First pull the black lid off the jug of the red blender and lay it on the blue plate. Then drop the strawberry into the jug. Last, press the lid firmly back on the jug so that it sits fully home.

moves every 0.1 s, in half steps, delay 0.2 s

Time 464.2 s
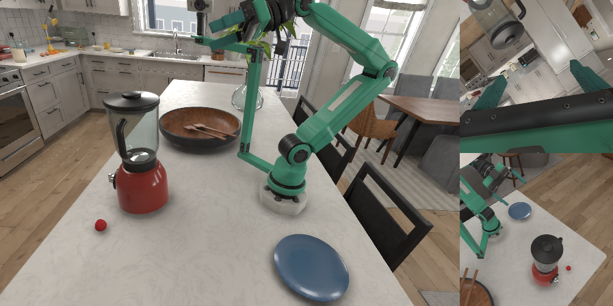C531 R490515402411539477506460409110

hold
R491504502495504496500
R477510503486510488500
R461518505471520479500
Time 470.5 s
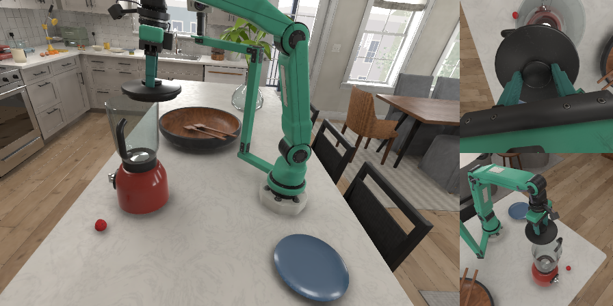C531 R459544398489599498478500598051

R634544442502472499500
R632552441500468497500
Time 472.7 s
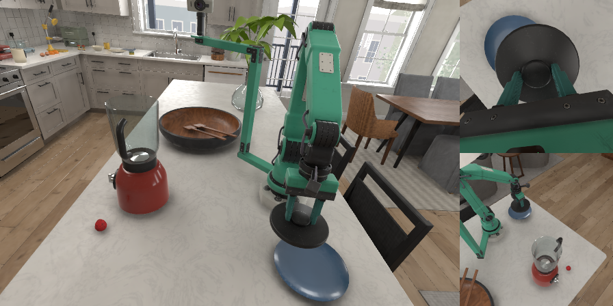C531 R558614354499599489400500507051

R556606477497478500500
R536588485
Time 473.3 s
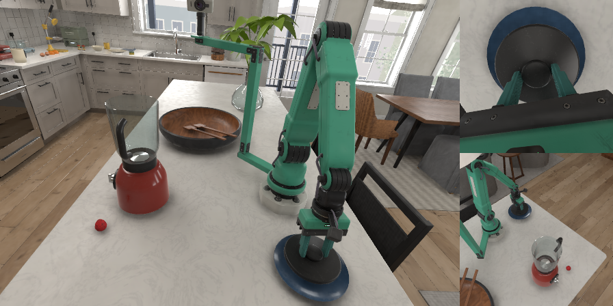C531 R568635350501599489400500492051

R500502500500500500500
hold
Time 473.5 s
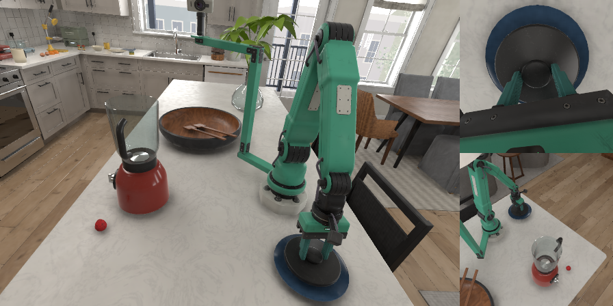C531 R568637350501599489400500492051

hold
R499502498
R499506498
R500510500
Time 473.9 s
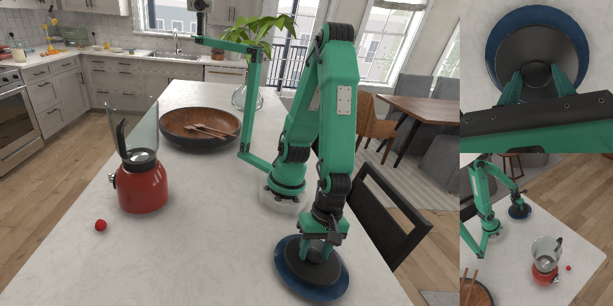C531 R568637350501599489400500492051

R500514500
R500516500
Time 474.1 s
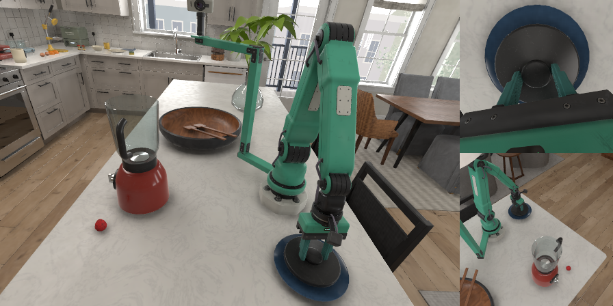C531 R568637350501599489400500492051

R500516500
R500516500
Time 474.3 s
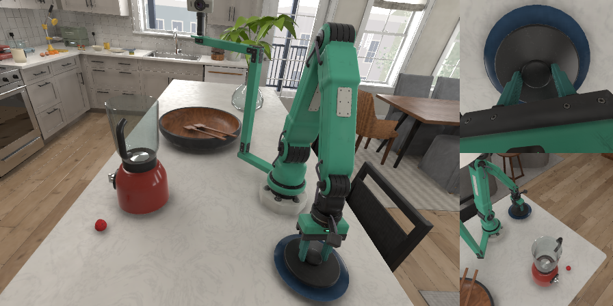C531 R568638350501599489400500492051

R500500500
hold
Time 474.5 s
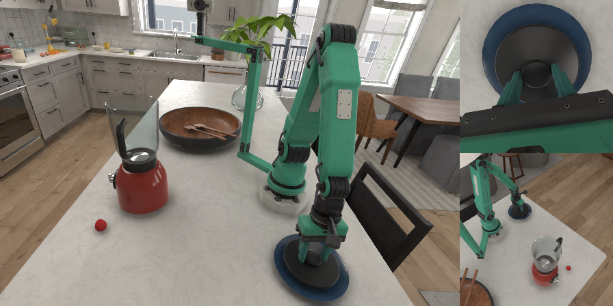C531 R568639350501599489400500492051

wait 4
R500500500500500500525
hold
hold
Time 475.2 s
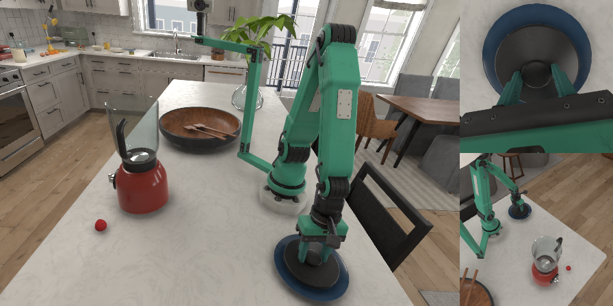C531 R568639350501599489400500492056

hold
hold
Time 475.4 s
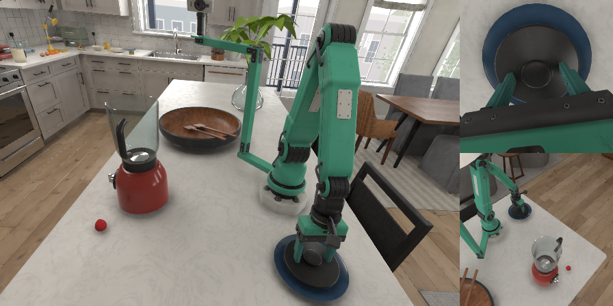C531 R568639350501599489400500492076

hold
R500480500
R494460499500502500500
R471438495497512500500
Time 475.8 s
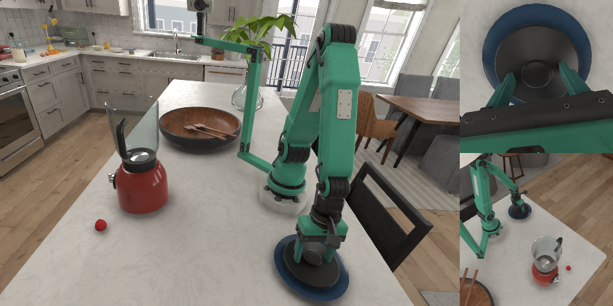C531 R568638350501599489400500492076

R443430491493524501500
R413434486490536500500
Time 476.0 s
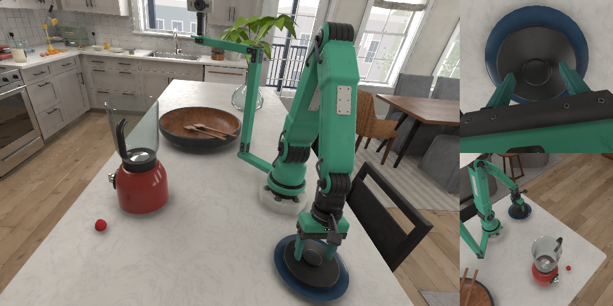C531 R567634350501599489400500493076

R392446485487542500500
R378460483486546501500
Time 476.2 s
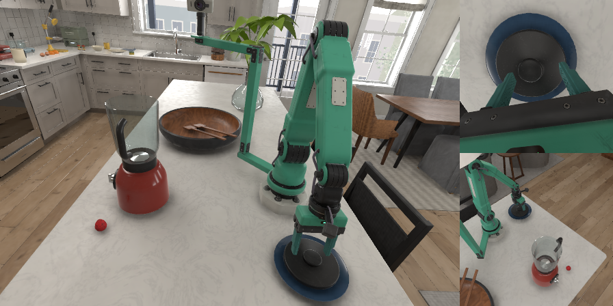C531 R561628349500599486400500502076

R368472486485546504500
R359480485484546505500
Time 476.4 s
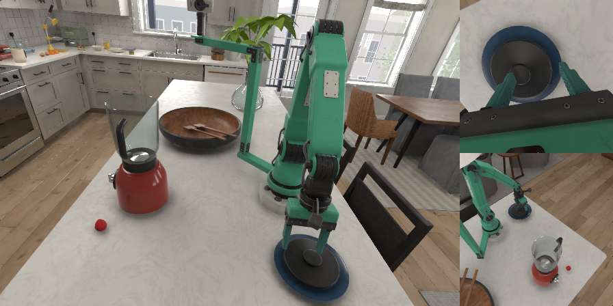C531 R553625347498598483401500514076

R354484484482546506500
R348488486481546507500
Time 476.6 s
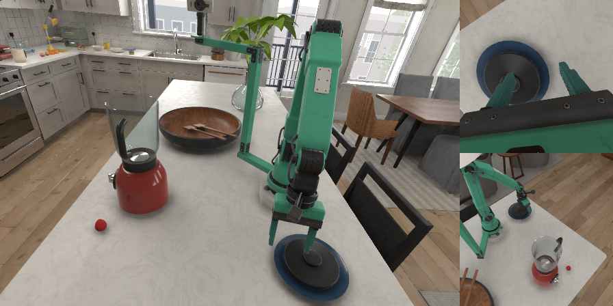C531 R543623346495598479403500526076

R343492487480544510534
R340494490479542512500
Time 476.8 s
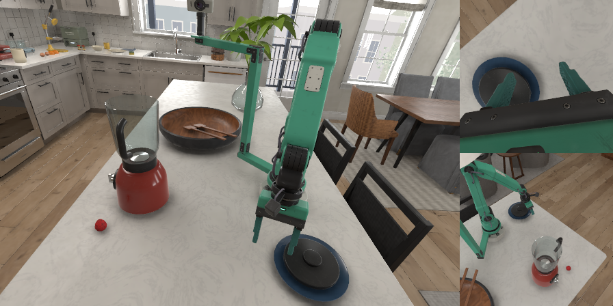C531 R532622344490596475408500538076

R339498491480540513500
R338500494481538515500
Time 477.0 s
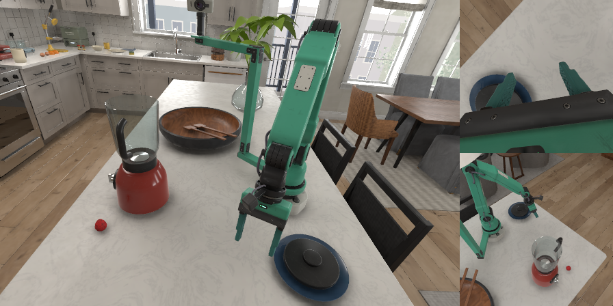C531 R520621343484595471413500549088

R340504495479536516500
R340506495481532517500
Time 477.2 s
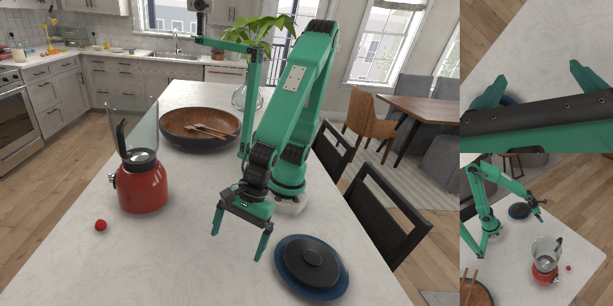C531 R508621342478592468418500557110

R341508497481530517500
R340510500482528519500
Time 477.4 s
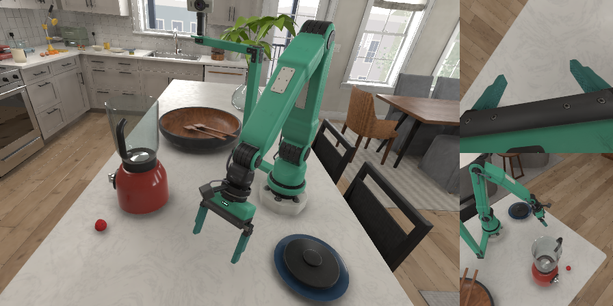C531 R496621341471589466424500565110

R341514504482526519500
R342516506483526521500
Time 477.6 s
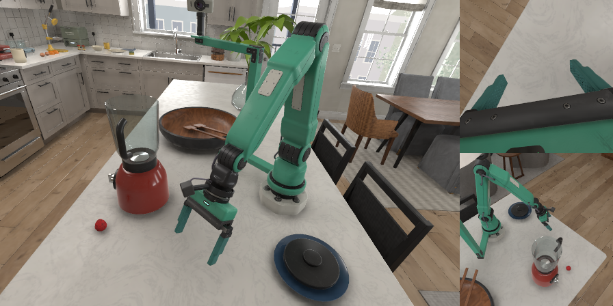C531 R484622340465586464429500570110

R344520507485524519500
R345522509485522519500
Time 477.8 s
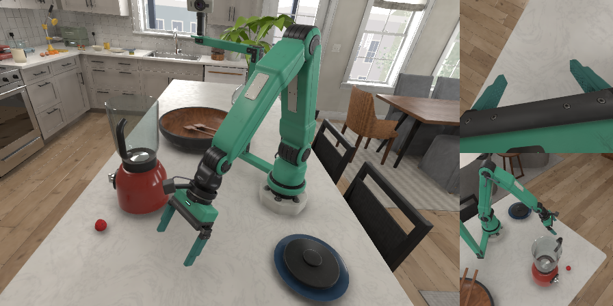C531 R472623340458583463434500575110

R346524513486522518500
R348528516487520520500
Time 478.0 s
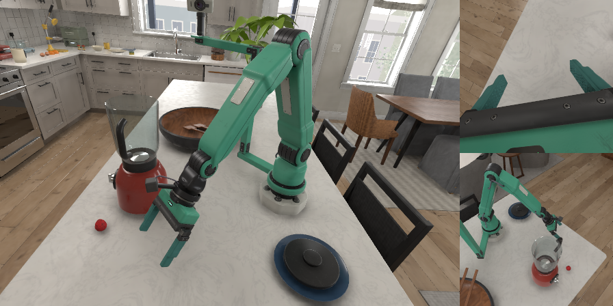C531 R460624341451579462439500579110

R349530521489520519500
R351534527489520519500
